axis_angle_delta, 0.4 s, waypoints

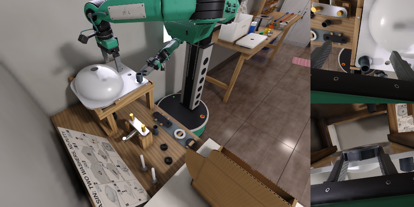R 379 -86 184, 95 1 -31, 0 100 4, 52. L 652 72 421, 0 0 -100, 0 -100 0, 110. Base. Camera 879 667 751, -43 -56 -70, -76 65 -5

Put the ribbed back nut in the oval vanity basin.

right position: 5.8 1.0 7.5; rotation: -0.16 0.94 -0.30 4.6; gripper: 4.2
left position: 0.0 0.0 0.0
base: 0.0 0.0 0.0
